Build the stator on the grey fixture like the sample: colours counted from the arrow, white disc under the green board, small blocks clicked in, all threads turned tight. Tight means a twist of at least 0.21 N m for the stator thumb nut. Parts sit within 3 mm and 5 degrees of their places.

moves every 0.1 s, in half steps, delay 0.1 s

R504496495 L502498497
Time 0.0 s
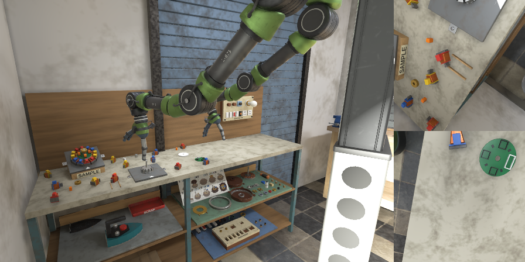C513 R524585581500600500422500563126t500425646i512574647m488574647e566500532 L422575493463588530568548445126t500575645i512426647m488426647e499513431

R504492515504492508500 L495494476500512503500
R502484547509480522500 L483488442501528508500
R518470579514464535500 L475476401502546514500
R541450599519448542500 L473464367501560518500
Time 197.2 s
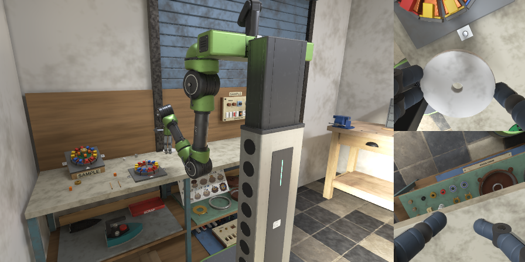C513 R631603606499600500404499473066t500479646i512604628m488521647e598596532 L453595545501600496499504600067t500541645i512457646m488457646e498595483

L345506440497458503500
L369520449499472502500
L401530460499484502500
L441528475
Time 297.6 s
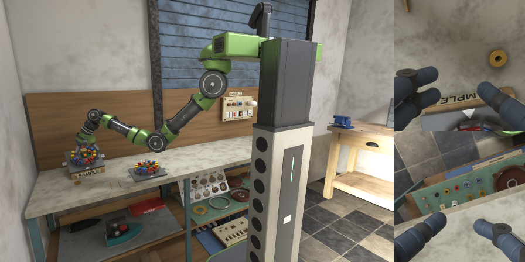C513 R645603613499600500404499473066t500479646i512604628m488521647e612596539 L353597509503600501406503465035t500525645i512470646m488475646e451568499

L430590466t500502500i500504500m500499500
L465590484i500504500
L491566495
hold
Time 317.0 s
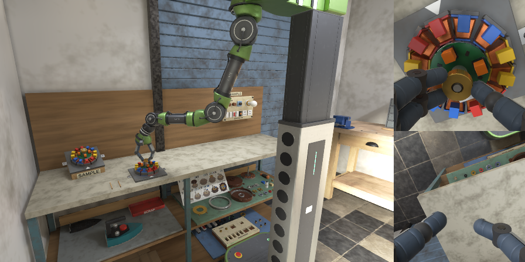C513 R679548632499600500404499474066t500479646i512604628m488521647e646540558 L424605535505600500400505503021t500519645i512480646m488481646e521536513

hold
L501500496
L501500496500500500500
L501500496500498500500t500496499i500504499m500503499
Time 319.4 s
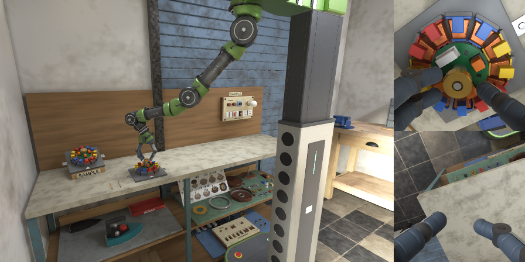C513 R679548632499600500404500474066t500479646i512604628m488521647e646541558 L425604535494600500600506496033t500526645i512475646m488476647e490517519

L503496505502350499500
L503498503502348499500
L501496504502348499500
L499496502502348501500
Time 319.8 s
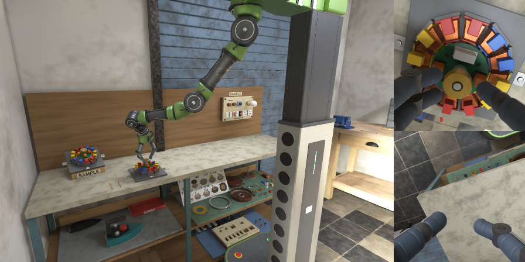C513 R679548632499600500404500474066t500479646i512604628m488521647e646541558 L424604535496600496568506573033t500526645i512475646m488476647e496523513

L499496504502348501500
L498498501502348501500
L496498501502348501500
L496498499501350502500
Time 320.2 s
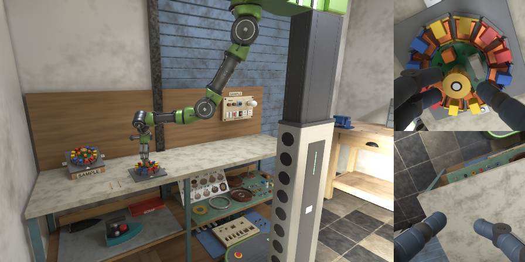C513 R679548632499600500404500474066t500479646i512604628m488521647e646541558 L424603535501600494489506599033t500526645i512475646m488476647e508530510

L501498498501354502500
L504502495501364504500
L503506497503396505500
L501512498503432505500
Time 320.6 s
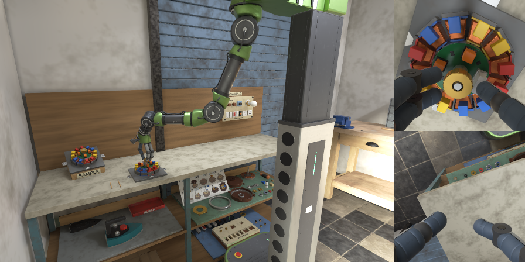C513 R679548632499600500404500474066t500479646i512604628m488521647e646541558 L424604535505600496420506560033t500526645i512475646m488476647e518535510

L500510500501464502500
hold
hold
hold
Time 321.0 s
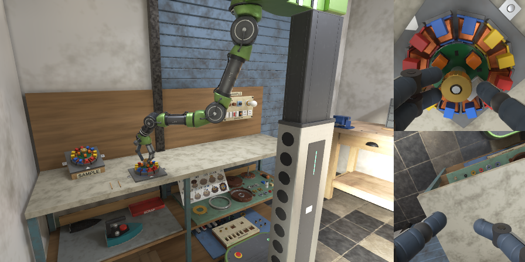C513 R679548632499600500404499474066t500479646i512604628m488521647e646541558 L423605535504600498409504541033t500526645i512475646m488476647e521536511

hold
L502498499500506500500t500496500i500504500m500504500
L502498499500514500500t500490500i500510500m500505500
L500496500500532500500t500495500
L499496504500556500500t500495500i500505500m500505500
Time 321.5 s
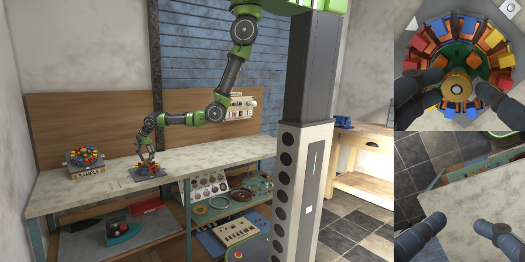C513 R679548632499600500404499474066t500479646i512604628m488521647e646541558 L424605535504600498410504543027t500522645i512478647m488478647e521536511

L499496504500588500500t500498499i500501499m500501499
L499496504500616500500t500495498i500504498m500503499
L501496504502638501500t500492497i500507497m500505498
L503496503502648501500t500492497i500508497m500506498
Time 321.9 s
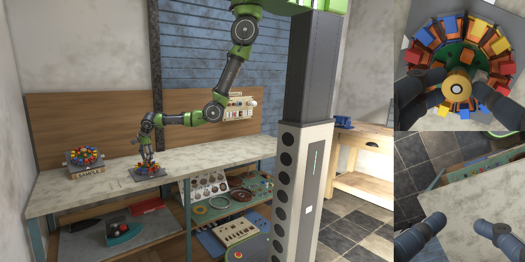C513 R679548632499600500404499474066t500479646i512604628m488521647e646541558 L424605535504600495436506576023t500520645i512479647m488480646e517534510

L506496502504652501500i500508497
L508496500502654499500
L507494498502654499500
L507496498501656498500i500508498
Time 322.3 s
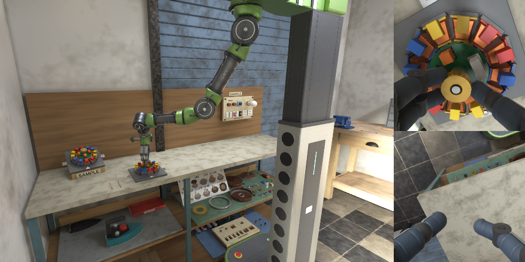C513 R679548632499600500404499474066t500479646i512604628m488521647e646541558 L424606535499600494514506599021t500518645i512480646m488480646e506529510

L507496498501654498500
L505496495501654498500
L505496495501654498500
L504496495499656498500
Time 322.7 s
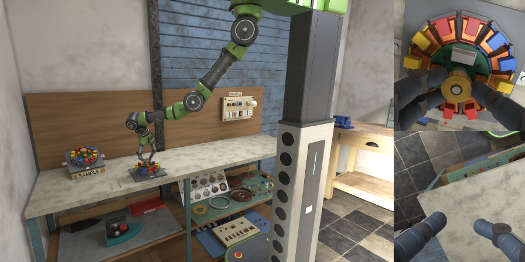C513 R679548632499600500404499474066t500479646i512604628m488521647e646540558 L425606535495600497585506553021t500519645i512480647m488480646e494521514

L502496494497656497500
L502496492496656499500
L502496492496654499500
L502496492496654499500
